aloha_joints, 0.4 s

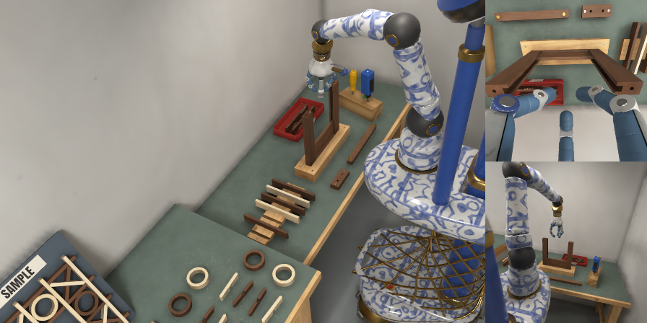R joints -48 12 -62 110 13 60 -78, 457 -51 334, 8 -1 -100, 53 85 3, 30, tips 0 -23 146, 20 11 146, -20 12 146. Torso joints 536. Base. Camera -239 1208 1395, 49 -53 -69, -82 -55 -15
[-0.838, 0.218, -1.087, 1.920, 0.231, 1.049, -1.353, 0.21, 0.000, -0.023, 0.146, 0.020, 0.011, 0.146, -0.020, 0.012, 0.146, 0.536, 0.000, 0.000, 0.000]

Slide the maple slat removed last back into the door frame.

[-1.014, 0.210, -1.102, 1.904, 0.189, 1.071, -0.941, 0.21, 0.000, -0.023, 0.146, 0.020, 0.011, 0.146, -0.020, 0.012, 0.146, 0.536, 0.000, 0.000, 0.000]
